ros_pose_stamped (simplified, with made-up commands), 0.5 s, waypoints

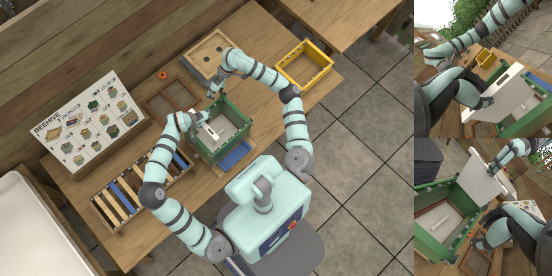R 571 -219 276, 1 1 -100, -2 100 1, 34, tips 13 16 104, 18 62 105, 3 63 105. L 486 -71 334, 0 -9 -100, 0 100 -9, 17, tips 13 -23 104, 18 -52 105, 4 -53 105. Base. Camera 48 284 1740, 26 -22 -94, -66 -75 -1
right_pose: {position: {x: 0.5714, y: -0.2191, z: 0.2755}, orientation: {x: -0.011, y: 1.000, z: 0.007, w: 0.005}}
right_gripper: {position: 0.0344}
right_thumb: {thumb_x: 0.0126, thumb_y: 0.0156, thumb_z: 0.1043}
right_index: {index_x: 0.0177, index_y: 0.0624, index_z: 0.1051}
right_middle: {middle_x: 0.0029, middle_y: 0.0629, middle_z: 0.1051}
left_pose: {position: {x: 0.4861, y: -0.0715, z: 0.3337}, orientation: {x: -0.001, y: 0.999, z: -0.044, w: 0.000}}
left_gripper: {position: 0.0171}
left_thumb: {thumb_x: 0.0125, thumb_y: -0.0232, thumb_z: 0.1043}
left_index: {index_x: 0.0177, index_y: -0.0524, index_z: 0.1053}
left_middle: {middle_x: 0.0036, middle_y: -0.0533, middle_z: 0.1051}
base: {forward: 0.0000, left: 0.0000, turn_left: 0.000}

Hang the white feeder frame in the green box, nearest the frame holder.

right_pose: {position: {x: 0.5714, y: -0.2191, z: 0.2754}, orientation: {x: -0.011, y: 1.000, z: 0.007, w: 0.005}}
right_gripper: {position: 0.0346}
right_thumb: {thumb_x: 0.0128, thumb_y: 0.0157, thumb_z: 0.1043}
right_index: {index_x: 0.0177, index_y: 0.0624, index_z: 0.1052}
right_middle: {middle_x: 0.0030, middle_y: 0.0630, middle_z: 0.1050}
left_pose: {position: {x: 0.4848, y: -0.0702, z: 0.2455}, orientation: {x: -0.008, y: 0.999, z: -0.039, w: -0.016}}
left_gripper: {position: 0.0021}
left_thumb: {thumb_x: 0.0146, thumb_y: -0.0388, thumb_z: 0.0997}
left_index: {index_x: 0.0169, index_y: -0.0416, index_z: 0.1022}
left_middle: {middle_x: 0.0038, middle_y: -0.0484, middle_z: 0.1032}
base: {forward: 0.0001, left: 0.0001, turn_left: 0.000}
